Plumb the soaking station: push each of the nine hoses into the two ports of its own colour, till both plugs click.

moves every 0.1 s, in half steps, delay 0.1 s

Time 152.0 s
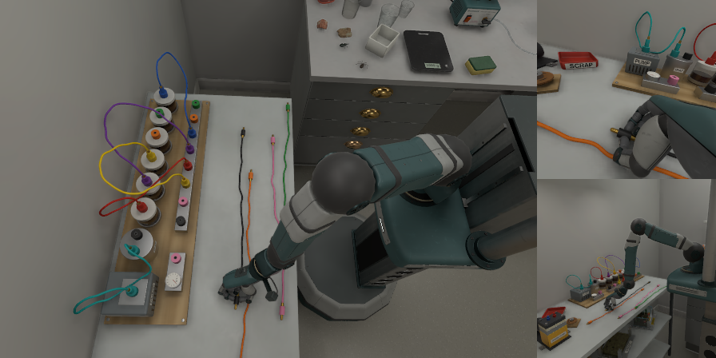C564 R492750272500587451402510518003t518533606i519557607m506544573e537616304

Rt502515492i503486492m500500497
Rm500500497
Rm500500497
Ri503485492m500500497
hold
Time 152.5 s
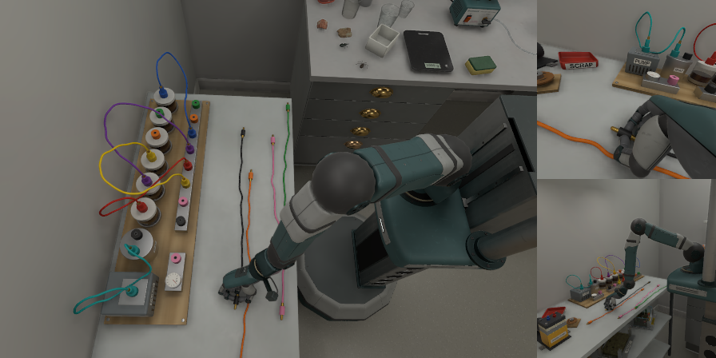C564 R492750272500587451402510517002t518534606i519558607m507544568e537616304

Rm500500497
R500496500
R498476504
R493452513502500504500t501512494i503487493m500501498
R489424524509492511500t500508496i501491495m500501498
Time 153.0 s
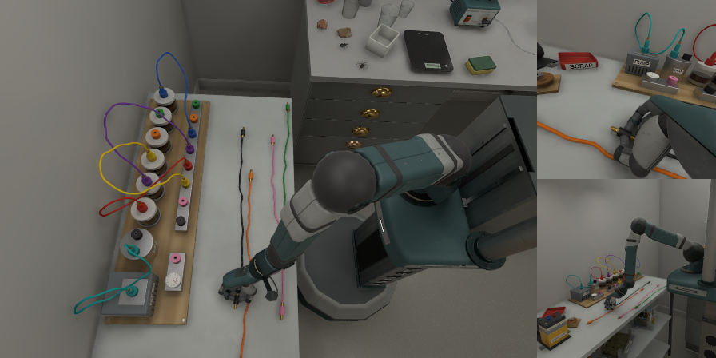C564 R492748273500587451402510518002t518534606i519557608m507544564e537615304

R484408534518482518500t500506497i501493496
R481404541527472527500
R477406547534466532500
R474412551538466534500i501492496
R470416556540468533500i501493496
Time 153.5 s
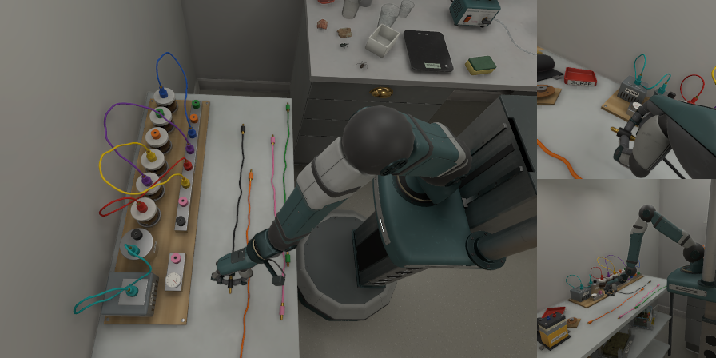C564 R488726282490594467401490499002t518534606i518558608m507545563e547597314

R469420560542470533500
R470424566544474533500
R468428570546476533500
R466432573548478532500
R462436573550480532500
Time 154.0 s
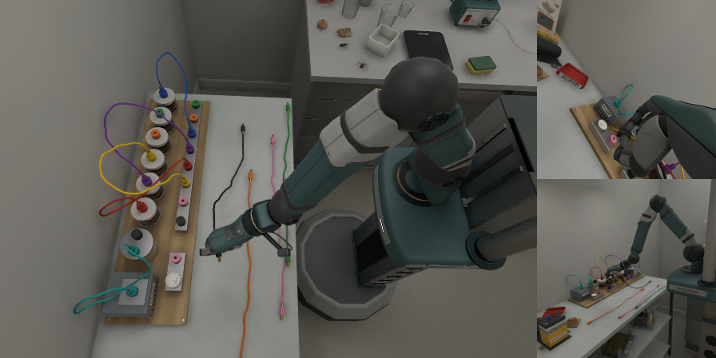C564 R479705299467594498412468466002t518534606i518558608m507545563e557585324

R459442575552482530500
R453450578554484528500i502492496
R449466577554486528500
R440492572553488526500
R438524558555486524500t500507496
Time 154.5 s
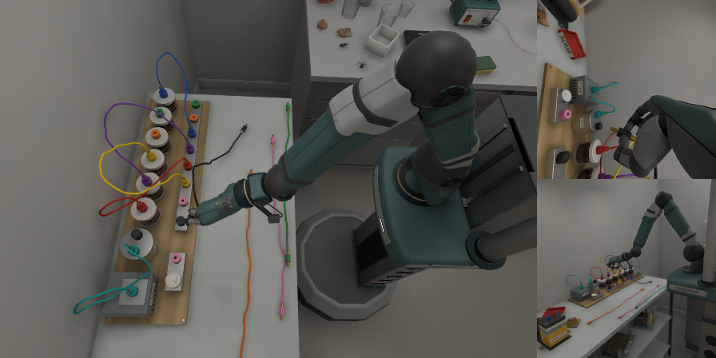C564 R467691319441575531428469437002t518534606i519558608m507545563e561582331

R442554537555484524500
R452580516553482524500t500509495i501490494
R456604503547484521500t500510495i501488493
R459614497536488516500t501512494i502487492
R467606496519494508500t501514493i503486492
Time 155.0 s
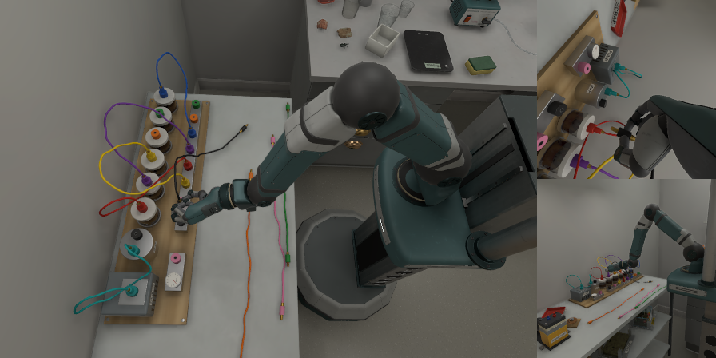C564 R452704328423542549443491419002t518534606i518557608m507545563e540600331

R479588496t501515492i503485491
R490566497
R496546498t502514492
R500522498t501510495i502489494
R500506498t501506497i501493496
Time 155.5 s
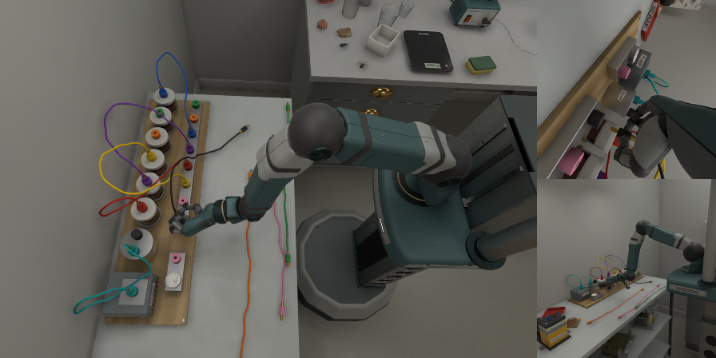C564 R446725328421535550445496417002t518534606i519557608m507545563e528620329

hold
hold
hold
R502506500495502491500
R502510500490504483500
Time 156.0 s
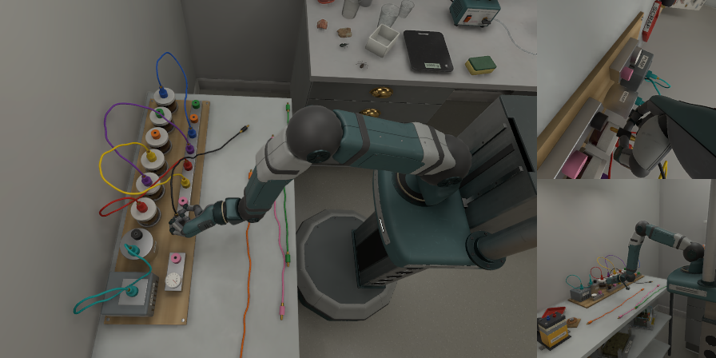C564 R446726328421535550445495417003t518534606i519557608m507545563e528620329

R500514500490504487500
R500516498495502495500
R500518500
R500514500
R502510500
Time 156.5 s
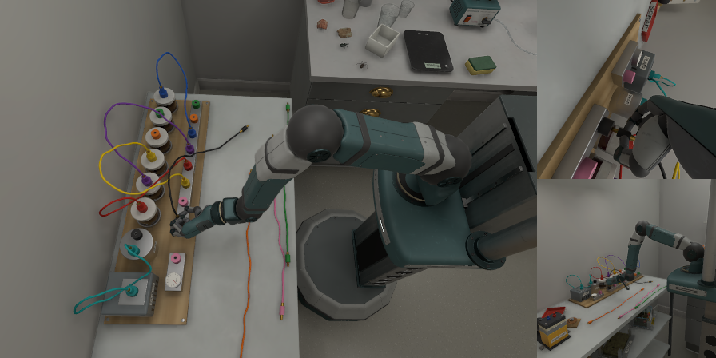C564 R446730328425544550443495418003t518534606i519557608m507545563e528620329

Rt501507496i501491495
R500502500t501506497i501492495
Rt501507497i502491495
Rt501509496i502490494
Rt501511494i502488492
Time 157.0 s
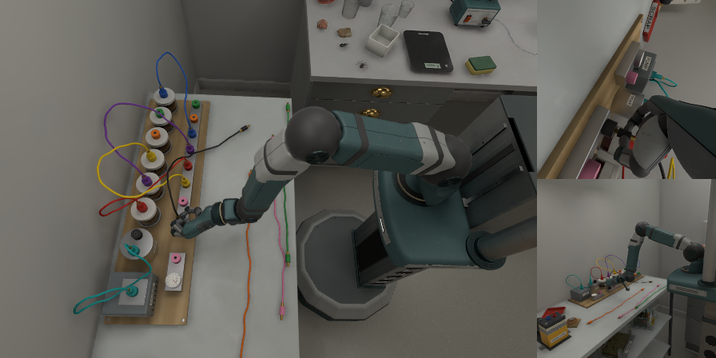C564 R447731328425544550443496418003t518534606i519557608m507545563e527621329

R502506502t501513493i502486491
R504514503t502514492i502485490
R505520505
R502522504
R502524504
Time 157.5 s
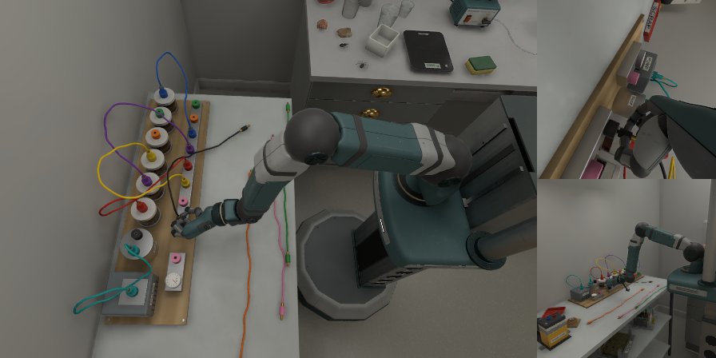C564 R447732328425544550443495418002t517534606i519558608m507545563e526623329

R504526503
R504528503
hold
hold
R502508502t502509496i502489495
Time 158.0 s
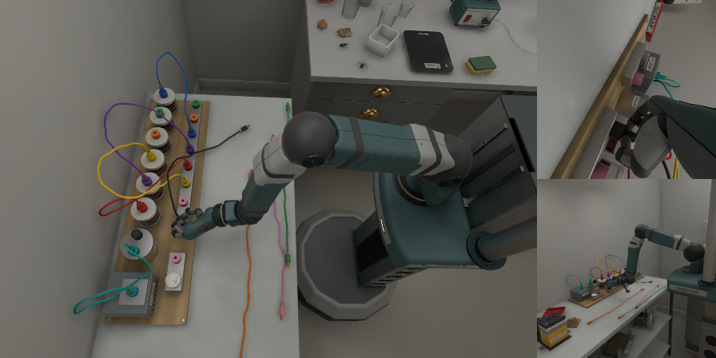C564 R447735328425543550443495418002t516535605i519558608m507545563e526625329

R500498500t500502499i500497499
R500498500t500498500i500501500
R502498500t500496500i500503500
R516496496t499494500i499507499m500500501
R535492492500498500500t500491501i499510499m500499505
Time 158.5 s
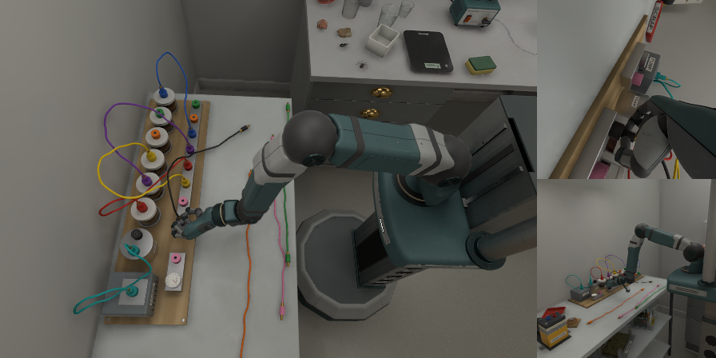C564 R447734328425544550443496418005t516533605i518561608m507545563e526624329

R557486491500496500500t501494501m500499506
R578482497i499503500m500500506
R600476508498500498500m500500506
R616470526492506497500m500500505
R601454556481518490500m500499504
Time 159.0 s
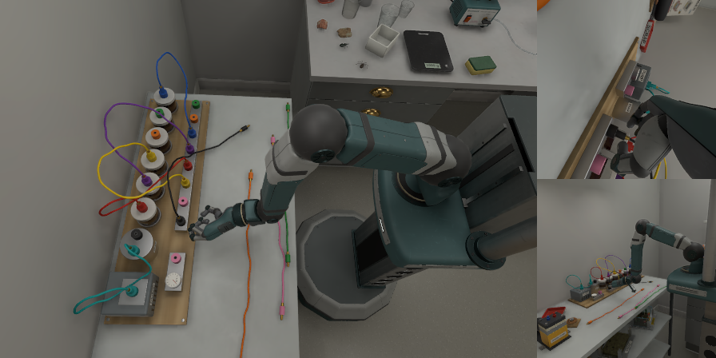C564 R464730327425545548444495417016t517525606i517569607m507544570e529617328

R577442583470532483500
R552438600462540482500
R537440604458546483500
R525452608458548485500
R522466612460550487500
